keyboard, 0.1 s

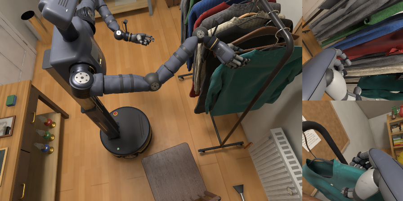R 340 754 612, 87 47 10, 16 -8 -98, 53, tips 16 12 124, 22 81 126, 4 79 126, -12 78 122, -27 78 109. L -124 986 976, 73 3 -68, -61 -42 -67, 37, tips 15 -11 113, 15 -83 115, 6 -44 74, -10 -40 66, -21 -39 59. Camera 2151, -10 88 47, 99 12 0

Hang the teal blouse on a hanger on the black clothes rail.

-
